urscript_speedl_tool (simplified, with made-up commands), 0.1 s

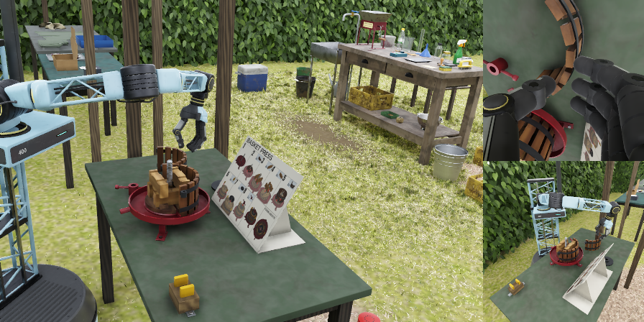R -194 741 1931, -20 96 -18, 90 26 35, 20, tips 0 -22 175, 30 21 178, 0 21 178, -30 22 178. Base. Camera 909, 2 38 92, 100 -6 0

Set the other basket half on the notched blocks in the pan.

speedl(in_tool([0.069, 0.014, 0.005, 0.03, -0.11, -0.04]), a=5)
rq_move(220)
set_thumb([0.000, 0.000, 0.000])
set_index([0.000, 0.000, 0.000])
set_middle([0.000, 0.000, 0.000])
set_ring([0.000, 0.000, 0.000])
set_base([0.000, 0.000, 0.00])
